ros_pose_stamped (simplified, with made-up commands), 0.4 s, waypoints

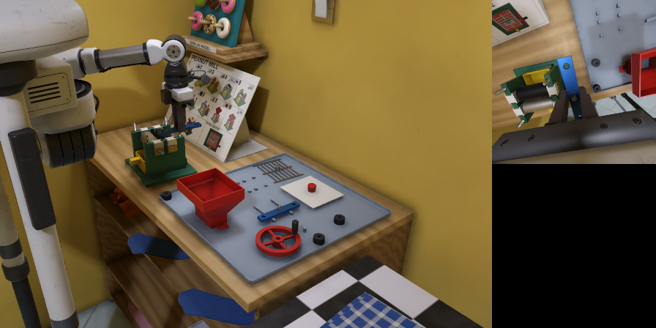R 624 151 182, 0 -1 -100, -19 -98 1, 21. Base. Camera -77 -887 693, 61 65 -46, 73 -68 1
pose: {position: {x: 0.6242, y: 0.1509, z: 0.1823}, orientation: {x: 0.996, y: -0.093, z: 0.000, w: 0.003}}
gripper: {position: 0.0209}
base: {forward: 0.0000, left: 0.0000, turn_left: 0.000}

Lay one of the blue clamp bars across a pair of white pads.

pose: {position: {x: 0.6071, y: 0.2117, z: 0.1836}, orientation: {x: 0.995, y: -0.102, z: -0.003, w: 0.001}}
gripper: {position: 0.0002}
base: {forward: 0.0001, left: 0.0000, turn_left: 0.000}
